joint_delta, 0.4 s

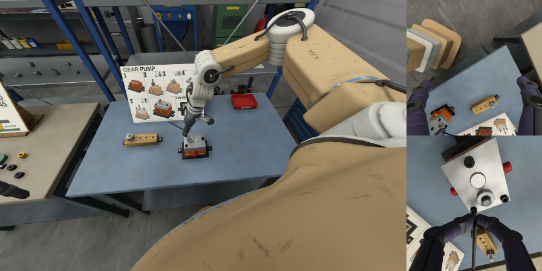R joints 101 36 -116 103 -53 -2 33, 440 -210 120, 20 21 -96, -55 83 7, 0, tips 0 -7 145, 0 8 146. L joints 137 23 -123 96 -74 40 7, 398 235 331, 1 0 -100, 87 50 1, 126, tips 0 75 146, 0 -74 147. Torso joints 597. Base. Head -35 52. Camera 78 -44 600, 50 -35 -79, -58 -82 0

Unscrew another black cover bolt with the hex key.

R504427495404446586496500t500523487i500463475 L499499499498500501499500 B500500500
